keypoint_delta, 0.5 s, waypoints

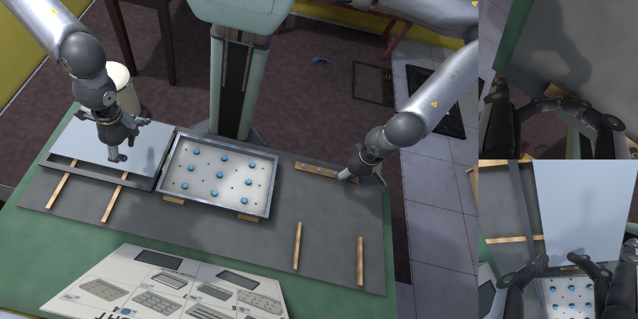R -238 662 367, 0 100 0, 21 0 98, 28, tips 0 -24 145, 23 101 131, 0 22 147, -23 101 131. L 443 740 353, 18 98 6, -93 18 -30, 5, tips 0 14 129, 23 -86 142, 0 -8 130, -23 -80 144. Base. Camera 1608, 9 88 47, 99 -11 0

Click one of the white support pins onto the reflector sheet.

R500499501500500499500501499t500500500i500503498m500500500r500502498 L486447498505500501496502498t500493496i500497498m500508495r500501501 B500500500
